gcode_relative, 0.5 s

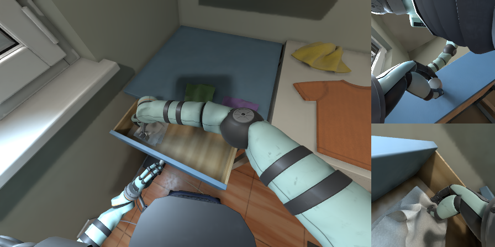R 483 276 634, -1 -2 -100, 30 95 -2, 0, tips 12 37 102, 18 46 104, 4 48 104. L 303 147 662, 76 -64 -13, -11 8 -99, 27, tips 14 -22 105, 19 -60 106, 3 -63 105. Base. Head 9 41. Camera 257 12 1150, 45 11 -88, 14 -99 -6

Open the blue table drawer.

T1 G91 G1 X-1.1 Y-4.1 Z-0.3 A0.7 B-0.1 C0.0 S4.9
T1 M100 (thumb) -1.3 -18.8 6.1
T1 M100 (index) 0.5 12.8 4.0
T1 M100 (middle) 0.2 6.2 2.4
T2 G91 G1 X0.0 Y0.0 Z0.0 A0.0 B0.0 C0.0 S11.6
